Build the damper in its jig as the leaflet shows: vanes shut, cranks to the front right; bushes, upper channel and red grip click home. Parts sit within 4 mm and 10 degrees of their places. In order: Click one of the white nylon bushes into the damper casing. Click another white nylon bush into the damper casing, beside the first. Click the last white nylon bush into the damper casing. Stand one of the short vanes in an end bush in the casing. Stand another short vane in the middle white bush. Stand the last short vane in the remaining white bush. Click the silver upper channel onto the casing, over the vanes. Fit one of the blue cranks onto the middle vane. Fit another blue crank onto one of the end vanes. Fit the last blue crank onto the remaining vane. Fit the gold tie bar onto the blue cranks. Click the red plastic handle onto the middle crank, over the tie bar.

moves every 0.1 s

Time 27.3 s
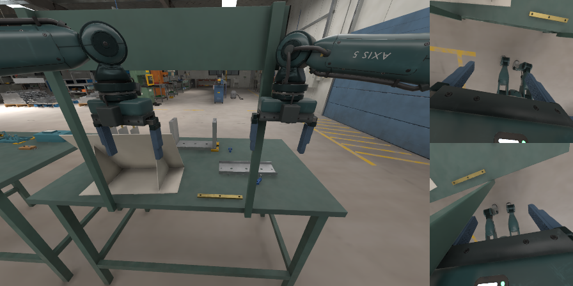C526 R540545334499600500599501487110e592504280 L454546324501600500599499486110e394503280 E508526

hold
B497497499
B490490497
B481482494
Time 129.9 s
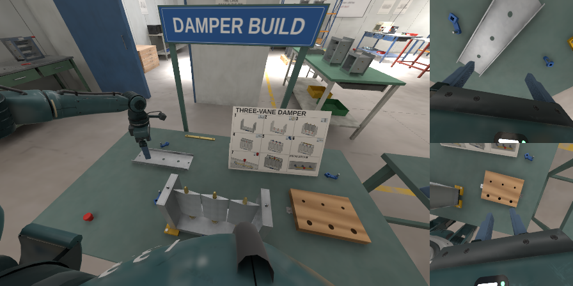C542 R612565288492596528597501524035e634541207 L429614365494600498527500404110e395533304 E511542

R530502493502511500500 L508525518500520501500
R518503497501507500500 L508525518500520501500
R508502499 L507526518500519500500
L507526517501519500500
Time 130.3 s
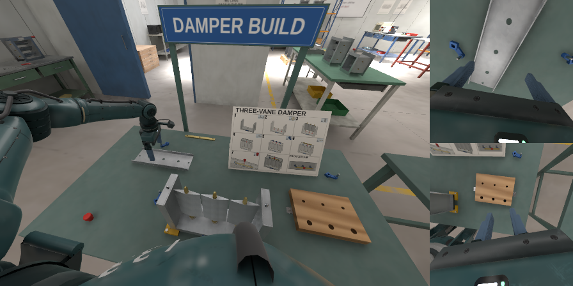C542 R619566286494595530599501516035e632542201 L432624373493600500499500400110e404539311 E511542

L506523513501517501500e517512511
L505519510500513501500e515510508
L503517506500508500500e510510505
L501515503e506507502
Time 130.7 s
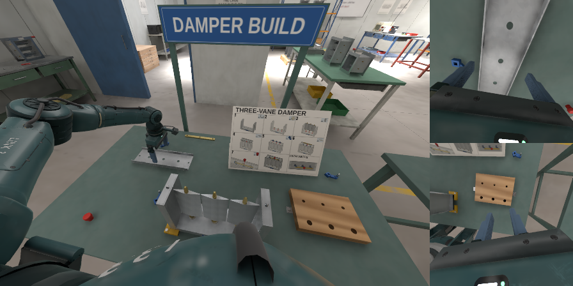C542 R619566287495595530599501516035e632543201 L434633376492600501482500402110e410544314 E511542

L500509501501501500500e502505501
Le500501500
hold
hold
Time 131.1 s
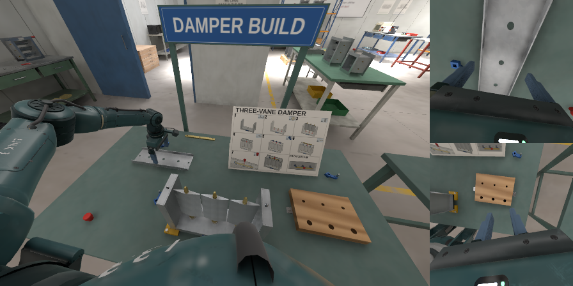C542 R619566287495595530599501516035e632542201 L434634377492600502482501402110e410545315 E511542

L500506500
L500511500
L500516500
L500517501
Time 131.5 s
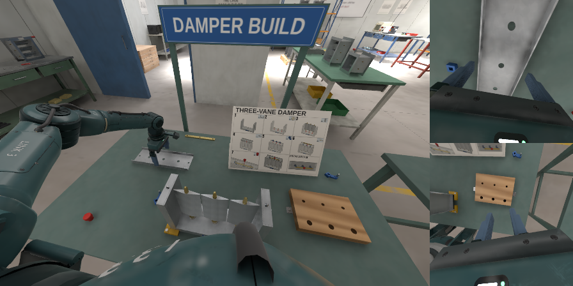C542 R619566287495595530599501516035e632542201 L434639377492600502482501402110e411547315 E511542

L500517501
L500513501
L500508500
hold
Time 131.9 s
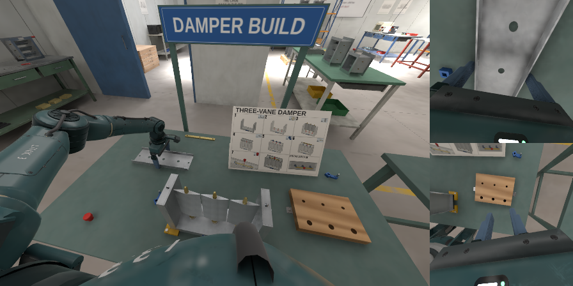C542 R619566287495595530599501516035e632542201 L434644377492600502482501402110e413551316 E511542

hold
L500499500500500500460
L500499500500500500460
L500500500500500500460
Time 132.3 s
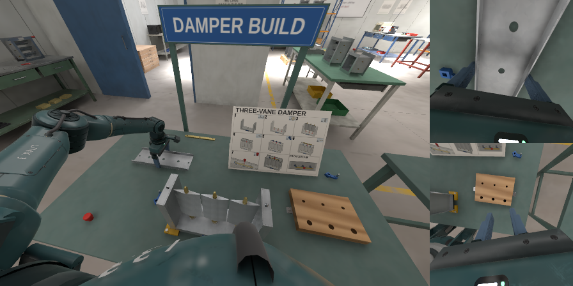C542 R619566287495595530599501516035e632542201 L434644377492600502482501402100e413551315 E511542

L500500500500500500490
L500500500500500500490
L500500500500500500490
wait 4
L501494500
L502486499
L509474494
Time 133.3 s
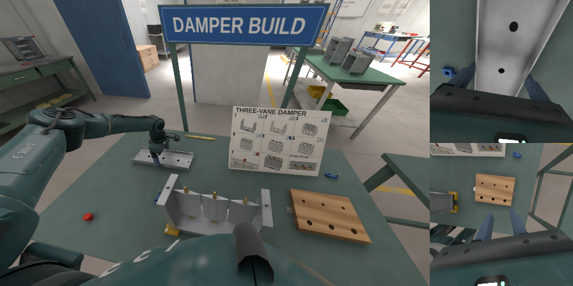C542 R619566286495595530599501516035e632542201 L435640376492600502482501402100e413550315 E511542

L518464487e488473496
L526459481e489470497
Re500502500 L530459477e492471496
L532460475
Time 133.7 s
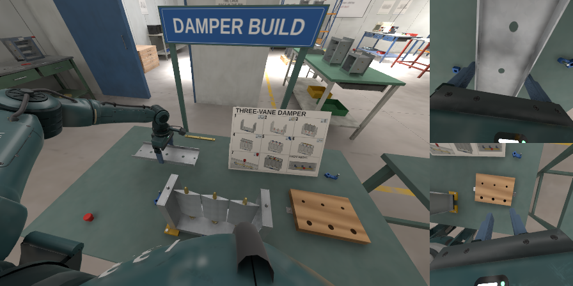C542 R619566286495595530599500516035e632542201 L446624368492600502482501402100e408539313 E511542

L532460474
R500500500 L533459474
L533460472
L533462471e504477498
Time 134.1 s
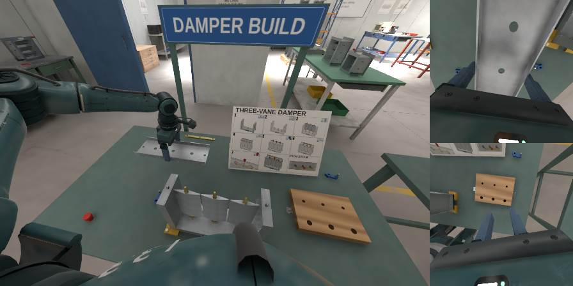C542 R619566287495595530599501516035e632543201 L459608356492600502482501402100e407530312 E511542

L532463470
L532463469
L532463468
L531465466
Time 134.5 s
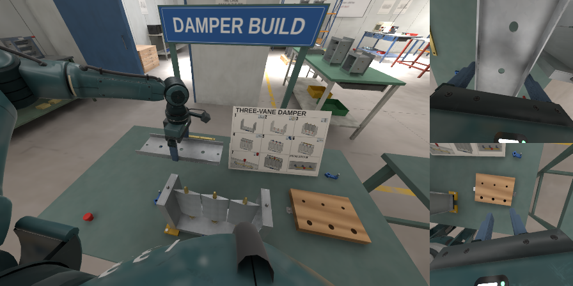C542 R619566287495595530599501516035e632543201 L472592343492600502482500402100e410521311 E511542

L531468464e514479500
L531473461e517479500
L532477459e519481501
L531483455e521484502
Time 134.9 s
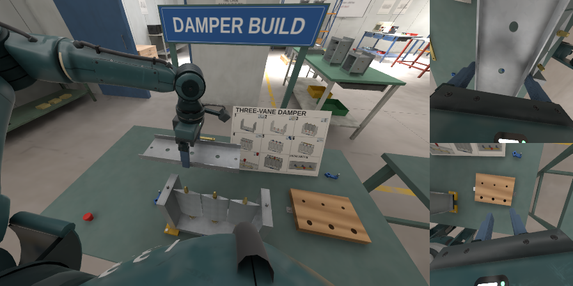C542 R619566287495595530599501516035e632543201 L485582326492600502482500402100e416512311 E511542

L530489453500501500500e524483502
L529495452
L528499452
L524503457
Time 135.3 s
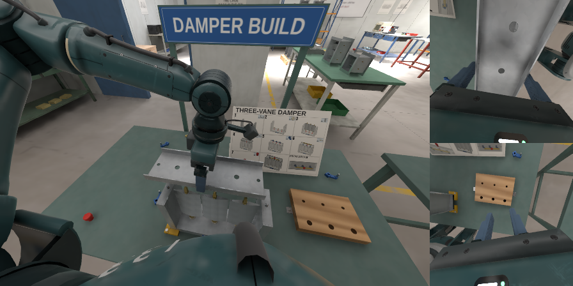C542 R619566287495595530599501516035e632543201 L496581306491600502481500402100e427506313 E511542

L520507466
L512510480
L505511491
L501507498
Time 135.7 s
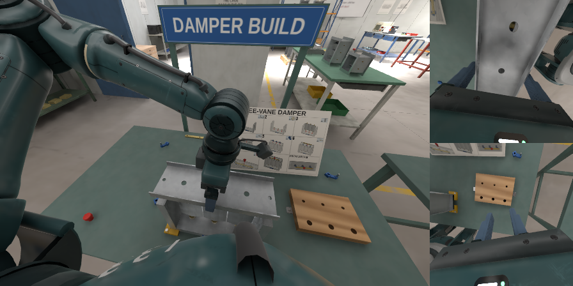C542 R619566287495595530599501516035e632543201 L500585298491600502481500402100e436506314 E511542

hold
L501500500
hold
hold
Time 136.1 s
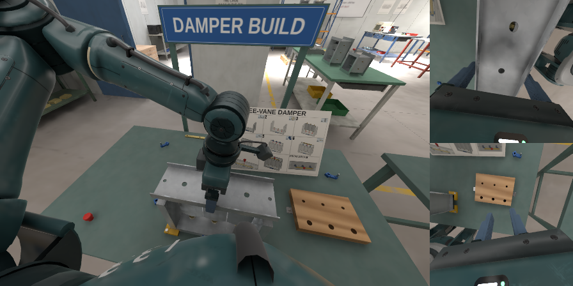C542 R619566287495595530599501516035e632543201 L500585298491600502481500402100e436507315 E511542

L500502500
L500506500e502500500
L500510500e503502501
L500511500e504503502
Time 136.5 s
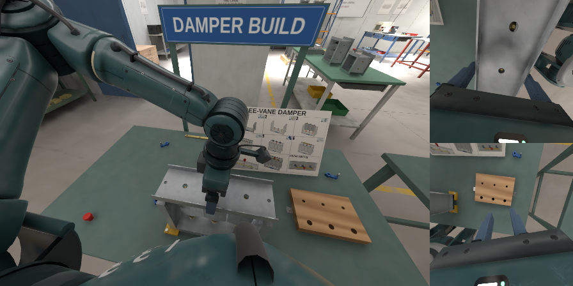C542 R619566287495595530599501516035e632543201 L500588298491600502481500402100e437507315 E511542

L500512499
L500512499
L500511500
L500508500
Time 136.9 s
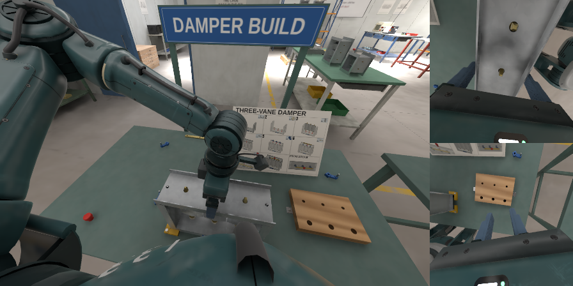C542 R619566287495595530599501516035e632543201 L500594298491600502481500402100e438510316 E511542

L500505500
L500503500500500500500
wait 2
L500506500
L500510500
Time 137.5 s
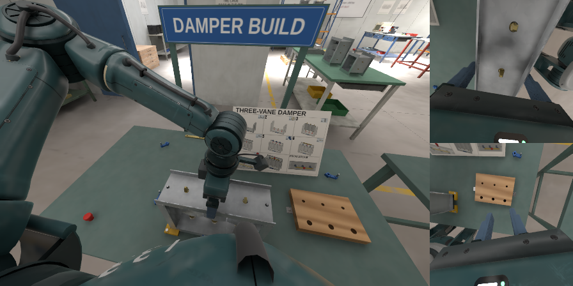C542 R619566287495595530599500516035e632543201 L501594298491600501481500402100e439511317 E511542

L500514500
L500517500
L500517500
hold
R501500502500500500500
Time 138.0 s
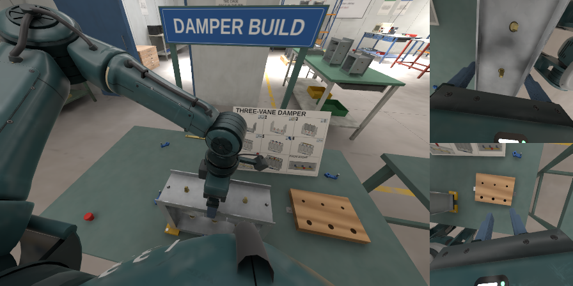C542 R619566287495595530599500516035e632543202 L501594299491600501481499402100e439511317 E511542

hold
hold
L500512500
L500508500
L500503500
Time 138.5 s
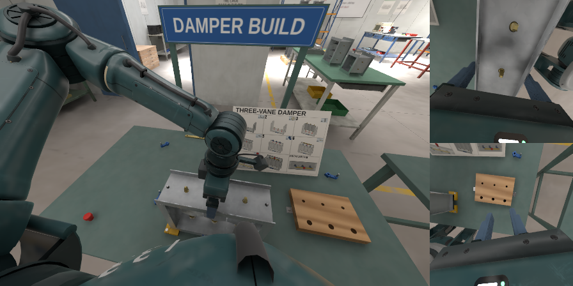C542 R619566287495595530599500516035e632543201 L501594299491600501481499402100e438511317 E511542

L501498499
L501497499
hold
hold
hold
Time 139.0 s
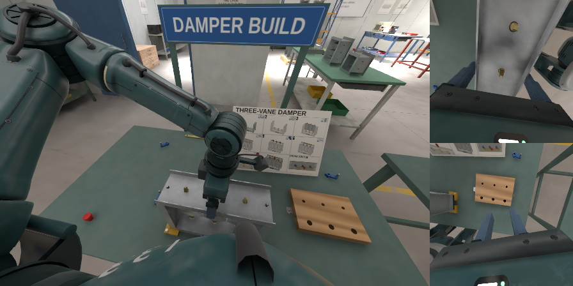C542 R619566287495595530599500516035e632543201 L500594298491600501481499402100e438511317 E511542

R500501499 L501499500500500500511
L501500500
hold
hold
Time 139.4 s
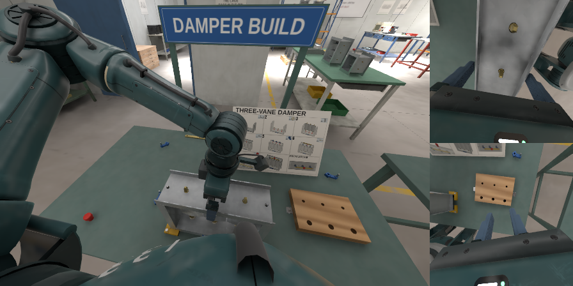C542 R619566286495595530599500516035e632543201 L501594298491600501481500402110e439511317 E511542

hold
hold
hold
L499494500
L499487500e496491496
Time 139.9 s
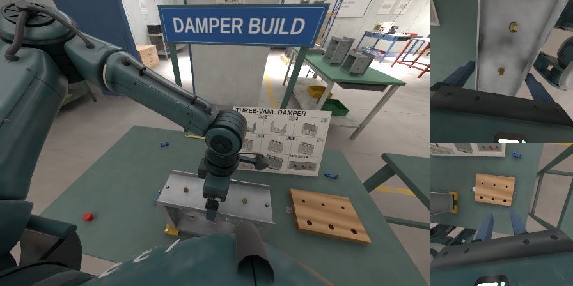C542 R619566286495595530599500516035e632543201 L501592298491600501481499402110e438511316 E511542

L497481503500498500500e491489494
L492479507500495500500e484490493
L483480516500491499500e472494492
L474484525500486499460e463498491
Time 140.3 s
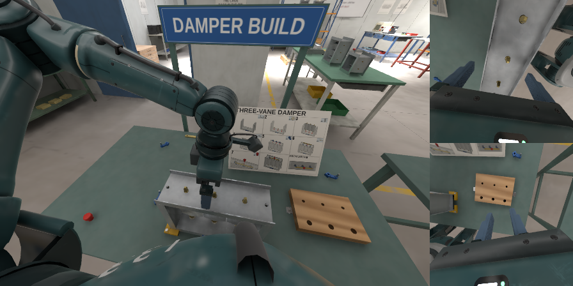C542 R619566287495595530599500516035e632543201 L496584303492600501491500400110e431507314 E511542

L467488532499483499460e458502489
L464489535500482499460
L463489535500481499460
L463491534500481500460
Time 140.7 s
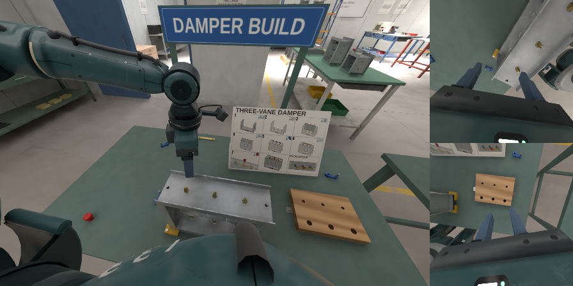C542 R619566286495595530599500516035e632543201 L481579317494600498518499402077e413509308 E511542

L462494534500481500460
L461498533501481500463e472507485
L460504532501481499500e474509485
L460510529501481499500e476512487
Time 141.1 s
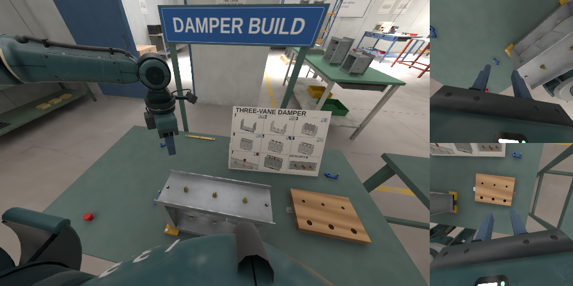C542 R619566286495595530599500516035e632543201 L465579331496600497544499410041e401512302 E511542

L460519525501481500500e478516489
L462527520501481500500e480517490
L466534514501481499500e481520490
L469539508501482499500e481528491
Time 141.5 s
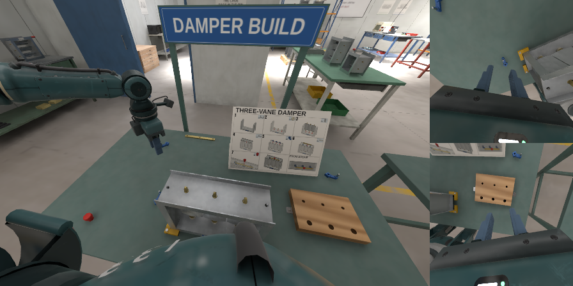C542 R619566286495595530599500516035e632543201 L450591339499600497567499426035e392520298 E511542

L474544500501482500500
L479546494501481500500
L487546486501481500500e487525491
L494545480502481499500e489523491
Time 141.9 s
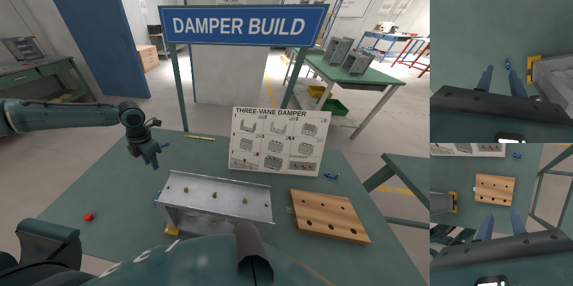C542 R619567286495595530599500516035e632543201 L442611335500600498585499447035e386531294 E511542

L500545476502481499500e494519495
L504543474501482500500e495519497
L504540476501483500500e499520500
L503537480501485500500
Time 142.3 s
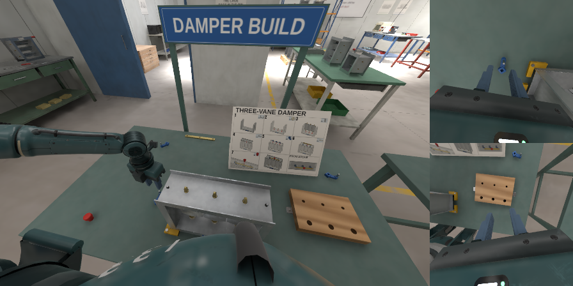C542 R619566286495595530599500516035e632543201 L443628325501600499596499471035e384539293 E511542

L502529488501491499500
L501518496501496499500
L500509500
hold
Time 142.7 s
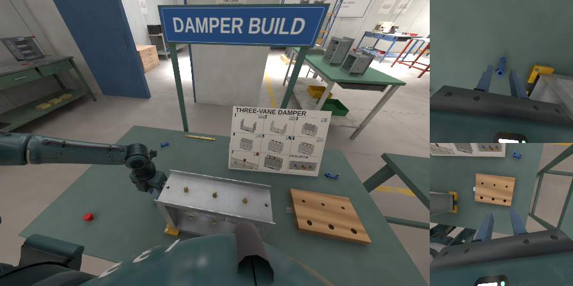C542 R619566286495595530599500516035e632543201 L444635323501600500597499476035e385543294 E511542

hold
hold
L500505500
L500511499
L500516499
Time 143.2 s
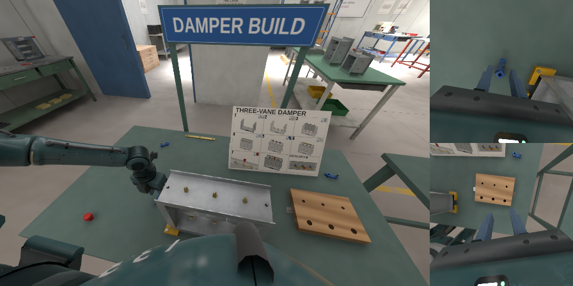C542 R619566286495595530599500516035e632543201 L444638323501600500597499476035e385544294 E511542

L501518500e505513504
L501517500
L500514500
L500508500500500500500
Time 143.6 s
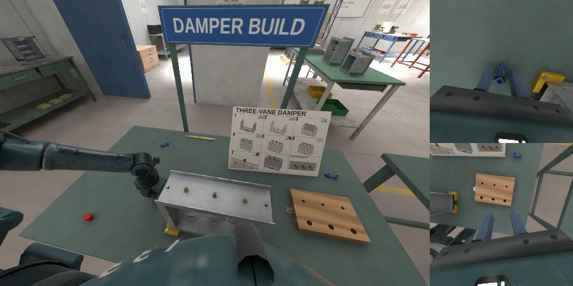C542 R619567286495595530599500516035e632543201 L444645323501600500597499476035e387548296 E511542

hold
hold
L500502500500500500465
hold
hold
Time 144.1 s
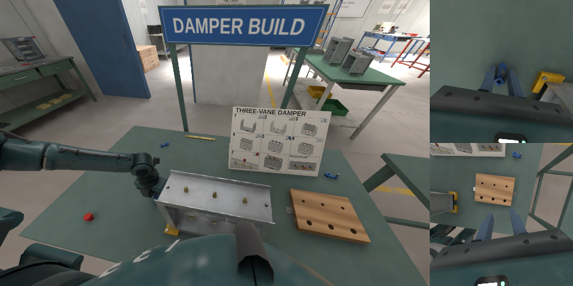C542 R619567287495595530599500516035e632543201 L444645323502600500597498476022e387548296 E511542

hold
hold
hold
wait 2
L499495500
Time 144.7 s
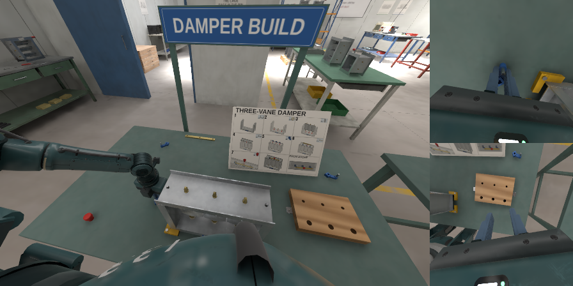C542 R619567287495595530599500516035e632543201 L444645323501600500597499476013e387548296 E511542

L499489501500502500500
L500481504500506500500
L499477506499511500500
L498472510499515500500
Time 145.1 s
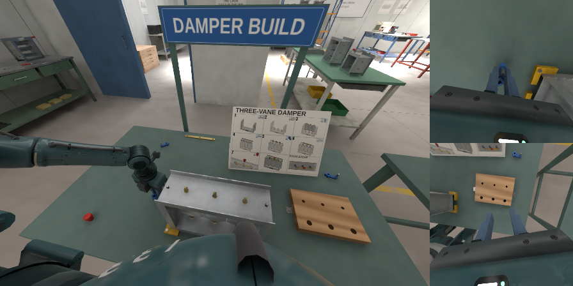C542 R619566287495595530599500516035e632543201 L443637325501600499594498466013e385546294 E511542

L497469513500517500500
L497468515500519500500
L498468514500519500500
L500468514500519501500
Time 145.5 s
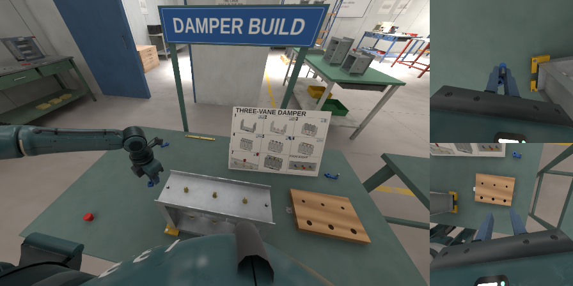C542 R619566287495595530599500516035e632543201 L443623331501600500581499442013e383541292 E511542

L501468512500519501500e501488501
L505467510500519500500e502487502
L509467507499519500500e505487505
L512468504499519500500
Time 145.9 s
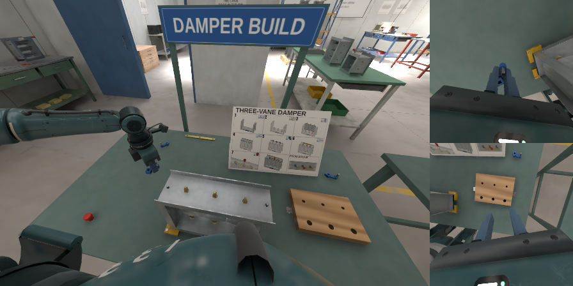C542 R619566286495595530599500516035e632543201 L445609335501600499562499421013e384536293 E511542

L515468502500519500500
L518470500500519500500
L519471498500519500500
L521472496500519500500
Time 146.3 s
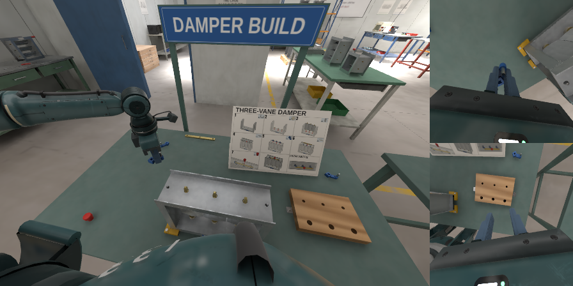C542 R619566287495595530599500516035e632543201 L452596334501600499537499407013e387532296 E511542

L522473494500519500500
L524476491500519500500
L525477490500519500500e513485510
L526480488500519500500
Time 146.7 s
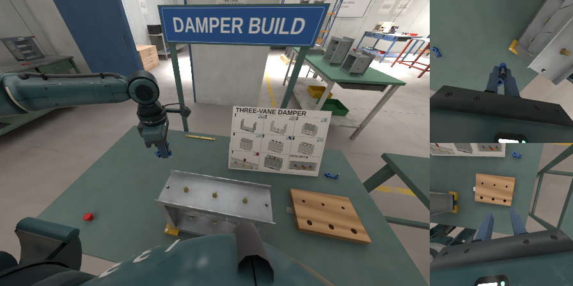C542 R619566286495595530599500516035e632543201 L462586330500600500510500401013e393527300 E511542

L526482486500519500500
L527485483500519500500
L528488482500519500500
L528491480499519500500
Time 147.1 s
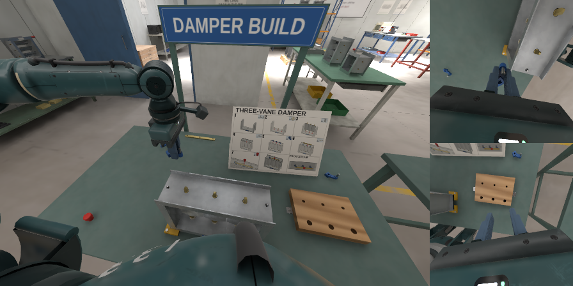C542 R619566286495595530599500516035e632543201 L474580323500600500482500402013e400522305 E511542

L527494479499519499500
L526497477500519499500e520492510
L526499476500519500500
L526500476500519500500
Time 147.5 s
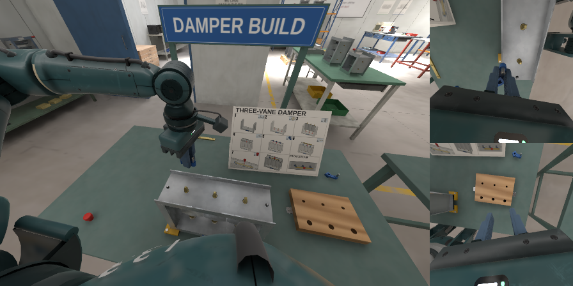C542 R619566286495595530599500516035e632543201 L485579313500600500455499411013e409519310 E511542

L526502475500519500500
L525503475500519499500
L525504475500519499500
L525505476500519500500e528496510
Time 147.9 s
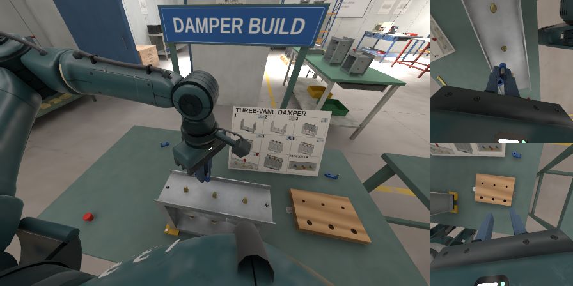C542 R619566286495595530599500516035e632543201 L495580303500600500432500426013e420518315 E511542

L524505477500518500500e531496508
L520506480500515500500
L515508484499512500500
L509511491499508499500
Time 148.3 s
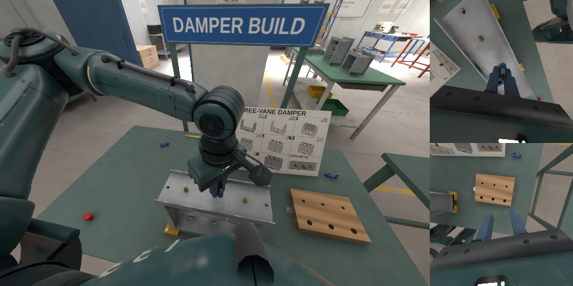C542 R619566286495595530599500516035e632543201 L503583295500600499418499442013e431518318 E511542

L504512496500504499500
L501508499
hold
hold
hold
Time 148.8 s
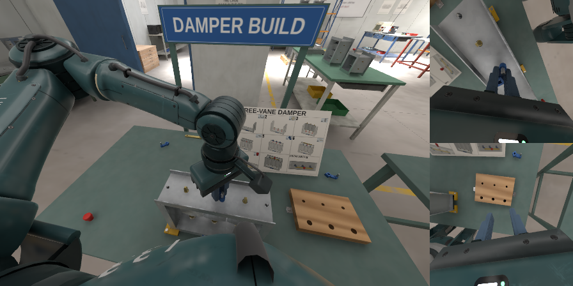C542 R619566287495595530599500516035e632543201 L503586294500600500417500444013e433520319 E511542

L500504500
L500509500
L500513500
L500515501
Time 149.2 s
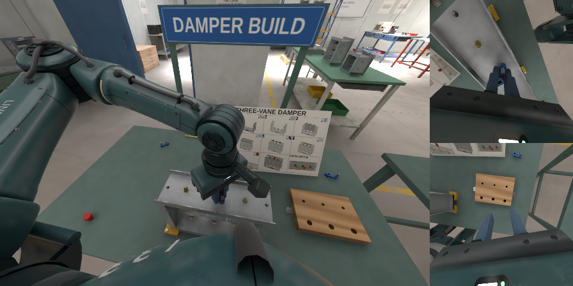C542 R619566286495595530599500516035e632543201 L503590295500600500417500444013e433521320 E511542

L500514500
L500511500
L500506500
hold
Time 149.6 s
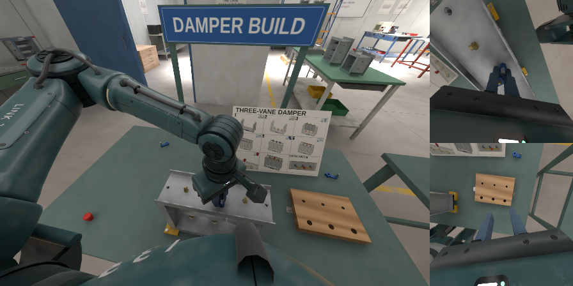C542 R619566286495595530599500516035e632543201 L503594295500600500417500444013e434524320 E511542

hold
L500500500500500500512
hold
hold
hold
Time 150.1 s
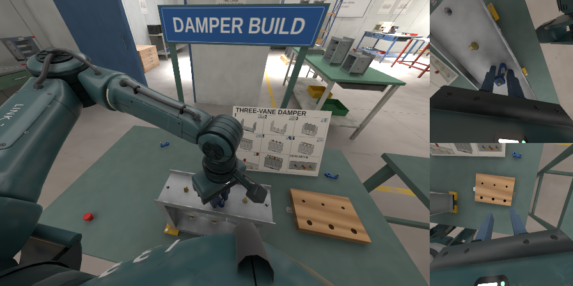C542 R619566286495595530599500516035e632543201 L503594295500600499417500444025e434524320 E511542

hold
hold
L500494500
L500487500
L497480504501500501500e495486496
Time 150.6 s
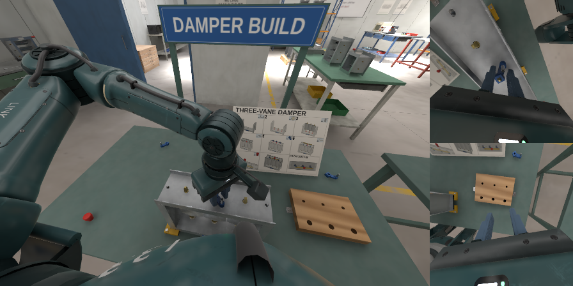C542 R619566286495595530599500516035e632543201 L503590295500600500417500444025e434523320 E511542

L493477510503499502500e492483494
L485479523505499503500e484484492
L476485534507499505507e477491492
L469490543509499506500e474495491
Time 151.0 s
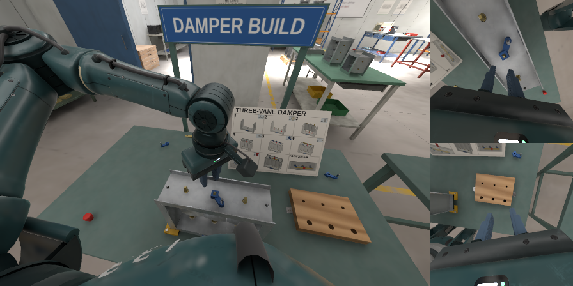C542 R619566286495595530599500516035e632543201 L496583306495600508418500443030e427517317 E511542

L467493547510499507500e474496491
L466497548510499507500
L466502548510499507500
L466508548511499507500
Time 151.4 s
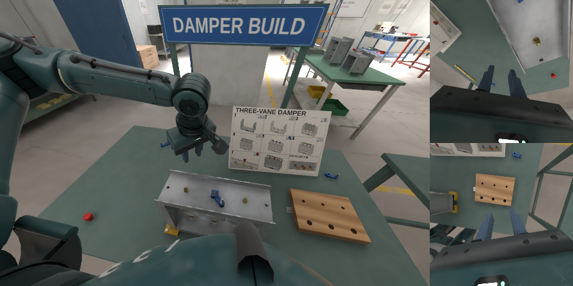C542 R619566287495595530599500516035e632543201 L482582326486597522419501442032e416517313 E511542

L467512547511499507500
L468516545509499507500
L469520544507500505500e486510496
L469524543505500503500e486511496
